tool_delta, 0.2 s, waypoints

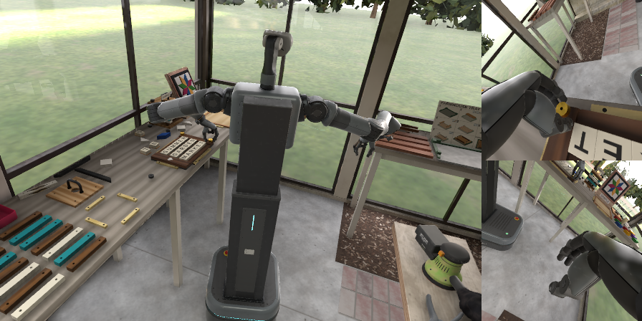R 776 806 1538, 2 100 -1, -94 2 34, 44, tips 17 17 124, 26 77 125, 6 77 124, -13 40 67. L -126 849 1673, -2 100 -1, -93 -2 -36, 31, tips 17 -23 123, 26 -71 125, 6 -71 124, -13 -41 66. Base. Camera 1744, 4 51 86, 100 -8 0

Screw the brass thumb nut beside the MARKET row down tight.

R499501500500499499499t500500500i500500500m500499500r500500499 L502497500501500414499t500500500i500500500m500500500r500500500 B500500499
